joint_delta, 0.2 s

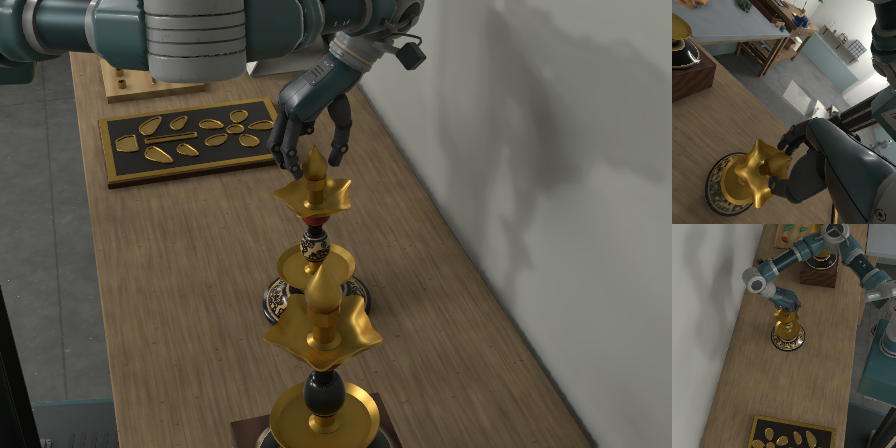R joints 103 37 -111 90 119 -110 -150, 464 -186 236, -1 0 -100, -94 -34 1, 40, tips 15 19 125, 24 74 125, 6 74 125, -10 40 66, -21 39 59. Torso joints 723. Base. Camera 402 -1246 888, 7 81 -58, 100 -8 0

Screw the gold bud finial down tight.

R504498494500498499491499t500500500i500499500m500500500r500500500l500500500 B500500500
